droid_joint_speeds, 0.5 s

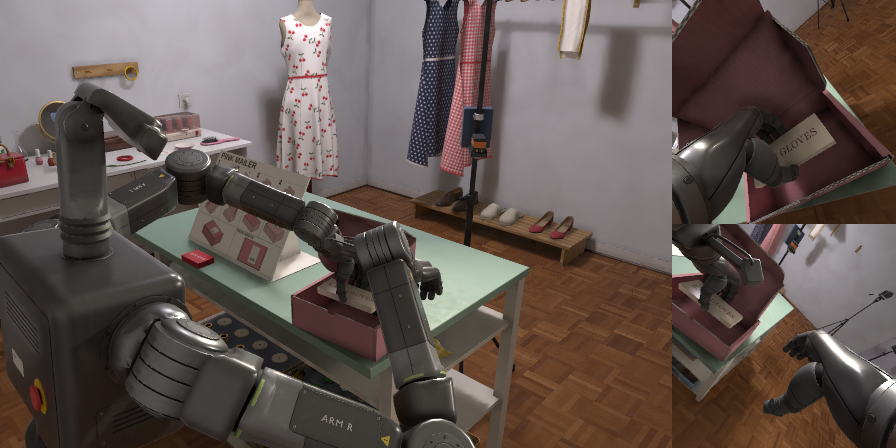R joints 61 46 -32 123 52 -91 35, 500 -196 992, 17 5 -98, 95 27 18, 84, tips 15 -3 124, 21 96 125, 4 96 125, -12 97 122, -28 97 106. L joints 107 17 -106 89 62 -72 88, 585 30 902, 1 0 -100, -99 -14 -1, 50, tips 15 -14 124, 21 -79 125, 4 -79 125, -13 -79 122, -28 -75 109. Torso joints 229. Base. Camera -204 -765 1516, 63 68 -37, 73 -68 0

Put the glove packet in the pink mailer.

[0.00, 0.00, 0.00, 0.00, 0.00, 0.00, 0.00, 0.13, 0.000, 0.000, 0.000, 0.000, 0.000, 0.000, 0.000, 0.000, 0.000, 0.000, 0.000, 0.000, 0.000, 0.000, 0.000, -0.23, -0.06, -0.13, -0.11, -0.20, 0.17, 0.13, 0.64, 0.000, 0.000, 0.000, 0.000, 0.000, 0.000, 0.000, 0.000, 0.000, 0.000, 0.000, 0.000, 0.000, 0.000, 0.000, 0.000, 0.000, 0.000, 0.000]
